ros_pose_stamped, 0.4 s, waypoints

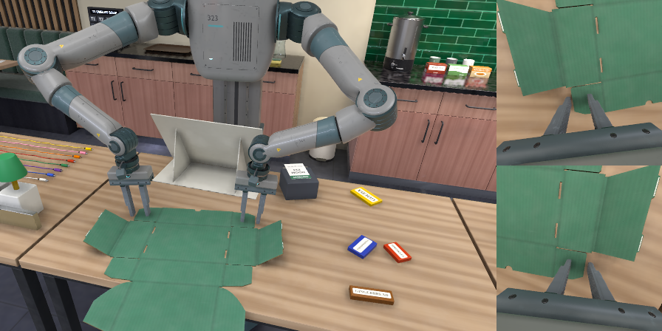R 440 -253 15, -1 9 -100, 6 -99 -9, 40. L 420 118 15, 1 -9 -100, 5 -99 9, 41. Base. Camera 1335 182 724, -87 -7 -48, -11 99 4
right_pose: {position: {x: 0.4400, y: -0.2531, z: 0.0147}, orientation: {x: -0.999, y: -0.029, z: 0.003, w: 0.043}}
right_gripper: {position: 0.0404}
left_pose: {position: {x: 0.4196, y: 0.1178, z: 0.0147}, orientation: {x: 0.999, y: 0.026, z: 0.003, w: 0.043}}
left_gripper: {position: 0.0408}
base: {forward: 0.0000, left: 0.0000, turn_left: 0.000}

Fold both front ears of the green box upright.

right_pose: {position: {x: 0.4398, y: -0.2440, z: 0.0195}, orientation: {x: -0.999, y: -0.029, z: 0.003, w: 0.045}}
right_gripper: {position: 0.0399}
left_pose: {position: {x: 0.4209, y: 0.1087, z: 0.0199}, orientation: {x: 0.999, y: 0.026, z: 0.003, w: 0.045}}
left_gripper: {position: 0.0403}
base: {forward: 0.0000, left: 0.0002, turn_left: 0.000}
